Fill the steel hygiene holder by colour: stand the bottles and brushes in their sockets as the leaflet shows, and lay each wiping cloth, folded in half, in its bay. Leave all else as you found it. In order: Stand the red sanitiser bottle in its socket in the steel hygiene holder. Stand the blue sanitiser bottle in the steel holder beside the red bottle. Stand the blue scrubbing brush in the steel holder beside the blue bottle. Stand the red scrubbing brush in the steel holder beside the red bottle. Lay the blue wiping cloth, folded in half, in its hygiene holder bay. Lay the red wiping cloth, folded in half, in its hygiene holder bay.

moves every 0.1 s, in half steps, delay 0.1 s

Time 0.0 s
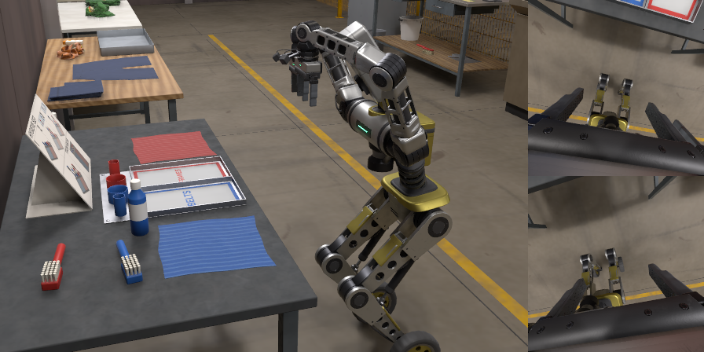C524 R531652776500600500473500596110e560615840 L533638714500600500473500596110e588604672

hold
R500496500 L500496500
R500486500e500486500 L500486500e500486500
R500474500e500472500 L500474500e500472500
R500462500e500462500 L500464500e500462500
R500454500e502458499 L500454500e499460503
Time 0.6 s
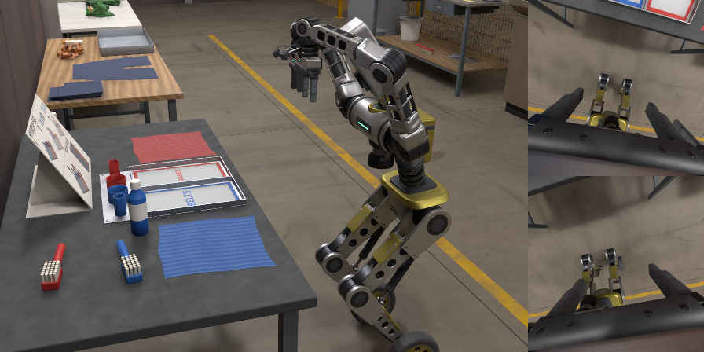C524 R531648776500600500473500596110e560612840 L533634714500600500473500596110e588601672

R500450500e501456497 L500450500e498460504
R500456500e500460500 L500456500e498460501
R500460500e500460500 L500460500e500460500
R500462500e500460500 L500460500e500460500
R500460500e500460500 L500460500e500460500
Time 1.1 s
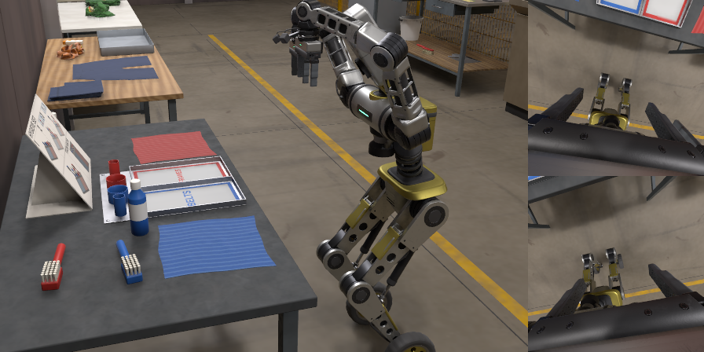C524 R531635776500600500473500596110e560600839 L533621714500600500473500596110e587590672

R500460500e500460500 L500460500e500460500
R500462500e500460500 L500462500e500460500
R500460500e500460500 L500460500e500460500
R500462500e500460500 L500462500e500460500
R500462500e500460500 L500462500e500460500
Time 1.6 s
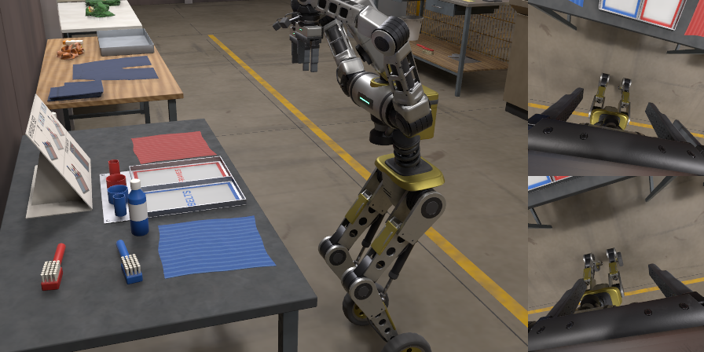C524 R531623776500600500473500596110e560587839 L533609714500600500473500596110e587576672

R500462500e498460501 L500462500e500460500
R500464500e498462501 L500464500e501460497
R500474500e498464504 L500474500e501462495
R500486500e499480503 L500486500e501478497
hold
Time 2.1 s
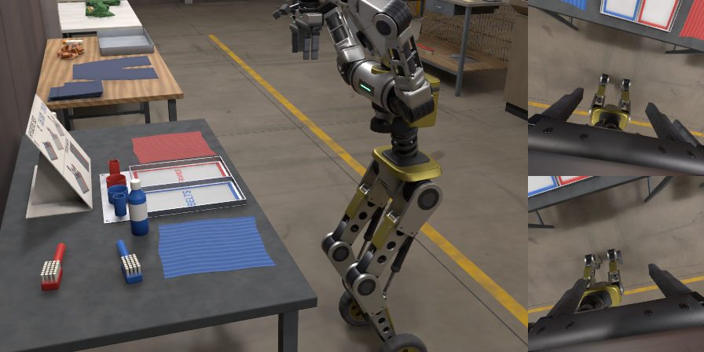C524 R531615776500600500473500596110e560577840 L533601714500600500473500596110e588566672

hold
hold
hold
L500500500
B504500499
B514500498
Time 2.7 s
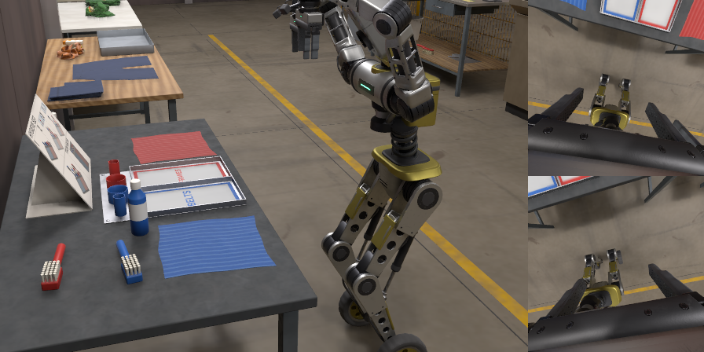C524 R531615776500600500473500596110e560578840 L533601714500600500473500596110e588567672

B527500496
B539500494
R495502499 B549500493
B556499492
B560499491
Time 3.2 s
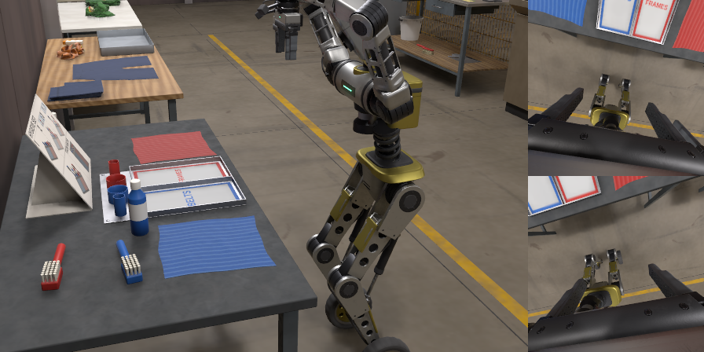C524 R513615772500600500475500597110e545578836 L513601710500600500475500597110e570567668

B561500491
B559500491
B554499492
B546499493
B536500494
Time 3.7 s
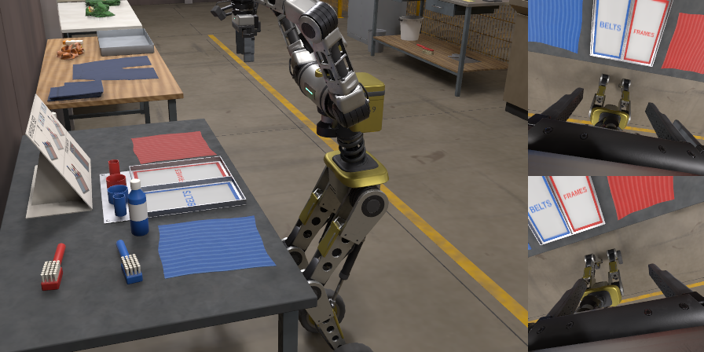C524 R482615767500600500478500598110e517578830 L480601705500600500478500598110e536567661

B523500496
B511500499
B508500505
B518500516
B534501529
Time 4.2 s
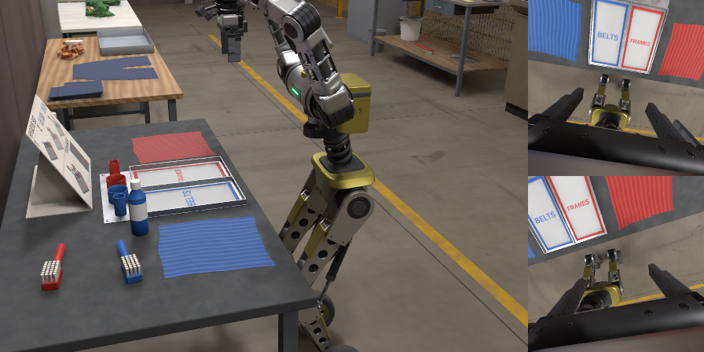C524 R473615765499600500478500598110e505578828 L471600704500600500478500598110e523567658

B547502540
B555502545
L501500497 B556502546
B551502542
R502500499 B540502534
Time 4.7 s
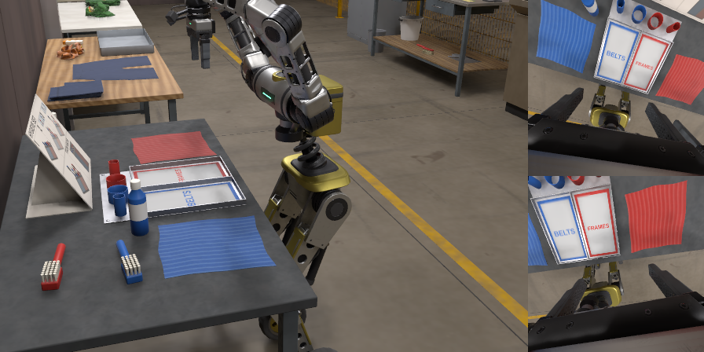C524 R442615744500600500463500593110e468578813 L450601683500600500463500593110e511567648

B527501523
B511500510
L503498505
hold
hold
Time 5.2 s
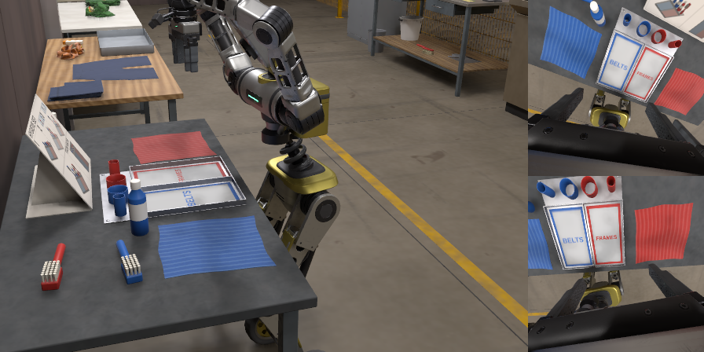C524 R433615735500600500458500591110e450578803 L444601675500600500458500591110e505567642

hold
L499500498
hold
hold
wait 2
R500500500497502499500
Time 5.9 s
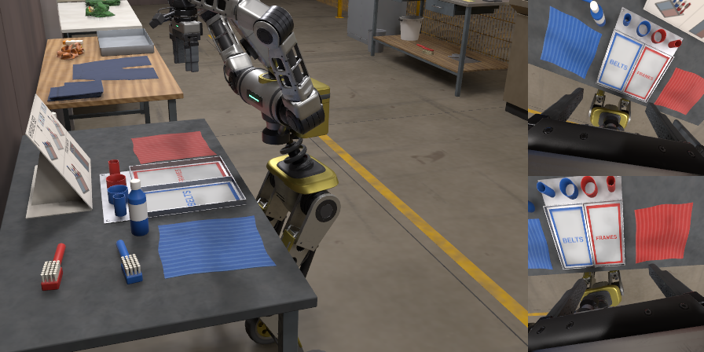C524 R432615735500600500458500591110e450578803 L444601675500600500458500591110e505567642

R498498497494506497500
R497498495490512494500
R494496494484518493500e511504515
R492494493479524491500e516506519
R490490490475528489500e511512523
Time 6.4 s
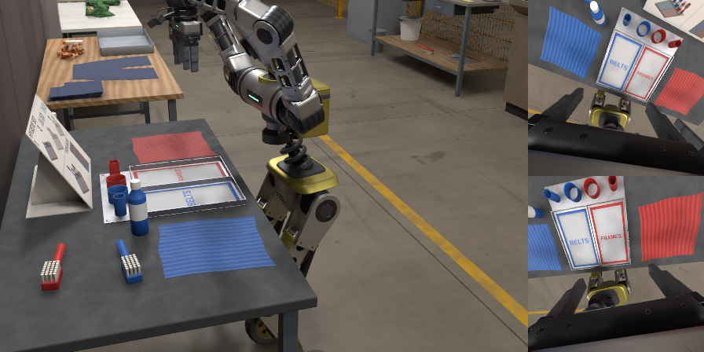C524 R431614734504599490468511594110e452579806 L444601675500600500458500591110e505567642

R486486487470532485500e510514524
R480482486467538482500e513518530
R476476486462542478500e514522531
R470470488457546474500e514526536
R460462491453550472500e513530539
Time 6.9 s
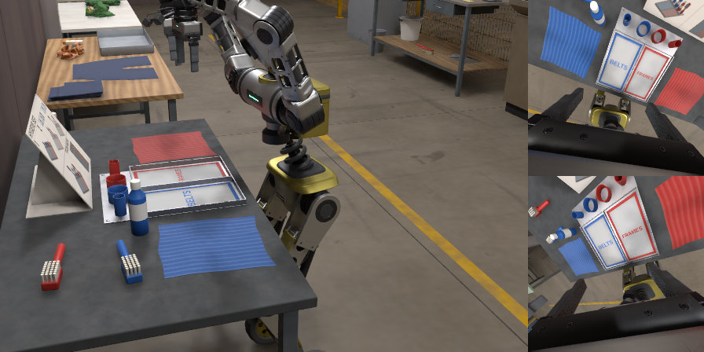C524 R427610731511591460502540592110e454583813 L444601675500600500458500591110e505567642

R451454496450552466500e513534539
R442448504445554460500e513540539
R431444512442556455500e510544538
R420442526439556450500e509548536
R409442539435554443500e506552534
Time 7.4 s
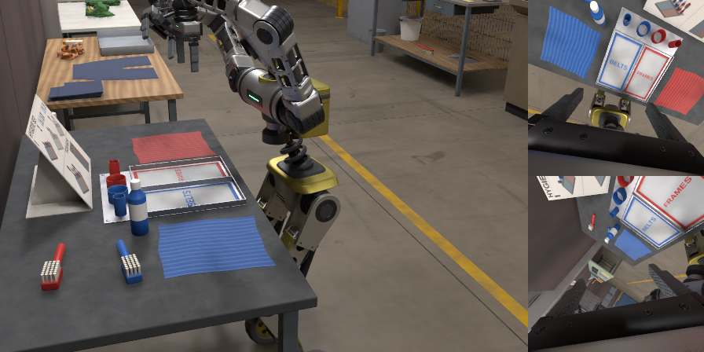C524 R412597731505556417560564547110e458593823 L444601675500600500458500591110e505567642

R399446554433552437500e502554531
R389456567430550432500e498558529
R382470580427546427500e493560525
R375490591424542421500e491562521
R371512596423538420500e486562515
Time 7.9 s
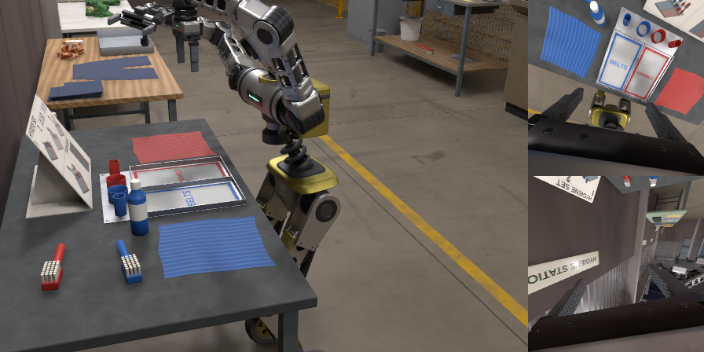C524 R383584747476499403595517476110e458608831 L444601675500600500458500591110e505567642

R371538596422534418500e483562510
R372564591423530415500e477560504
R376588581423526415500e471558498
R383608570424524417500e469554495
R393622558425524419500e466548490
